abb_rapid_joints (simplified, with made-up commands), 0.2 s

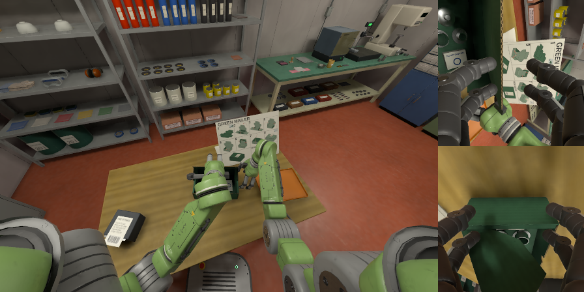R joints -1 -1 35 76 141 142 -50, 498 -120 106, -1 27 -96, -100 -3 1, 82, tips 18 -49 147, 18 49 147, -18 49 147, -18 -49 147. L joints -45 -33 57 112 7 -120 -108, 444 25 308, 75 2 -67, 66 2 75, 34, tips 18 25 146, 18 -25 147, -18 -25 147, -18 25 147. Torso joints 796. Base. Camera 109 2 820, 65 1 -76, 2 -100 0
T_ROB_R: MoveAbsJ [-1.5,-0.8,35.0,76.3,140.7,142.3,-50.3], v10, fine, tool0;
T_ROB_R: g_MoveTo 81.6;
T_ROB_R: Set_thumb [18.0,-49.0,146.9];
T_ROB_R: Set_index [18.4,48.6,146.7];
T_ROB_R: Set_middle [-18.4,48.8,146.8];
T_ROB_R: Set_ring [-18.4,-48.9,146.5];
T_ROB_L: MoveAbsJ [-45.4,-32.6,56.5,111.8,7.3,-119.6,-108.2], v10, fine, tool0;
T_ROB_L: g_MoveTo 34.0;
T_ROB_L: Set_thumb [18.1,25.0,146.5];
T_ROB_L: Set_index [18.4,-25.0,146.9];
T_ROB_L: Set_middle [-18.4,-25.1,146.8];
T_ROB_L: Set_ring [-18.4,25.1,146.7];
Set_torso [796.2];
Set_base [0.0,0.0,0.0];

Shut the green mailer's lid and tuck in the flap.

T_ROB_R: MoveAbsJ [-2.0,-0.9,33.9,77.0,141.7,140.6,-48.5], v30, fine, tool0;
T_ROB_R: g_MoveTo 81.8;
T_ROB_R: Set_thumb [18.1,-48.4,146.9];
T_ROB_R: Set_index [18.4,48.3,146.7];
T_ROB_R: Set_middle [-18.4,48.5,146.8];
T_ROB_R: Set_ring [-18.4,-48.5,146.5];
T_ROB_L: MoveAbsJ [-44.5,-32.7,55.2,111.9,6.8,-117.2,-109.5], v30, fine, tool0;
T_ROB_L: g_MoveTo 33.7;
T_ROB_L: Set_thumb [18.1,24.7,146.4];
T_ROB_L: Set_index [18.4,-24.9,146.8];
T_ROB_L: Set_middle [-18.4,-25.2,146.8];
T_ROB_L: Set_ring [-18.4,25.0,146.7];
Set_base [0.0,0.2,0.0];
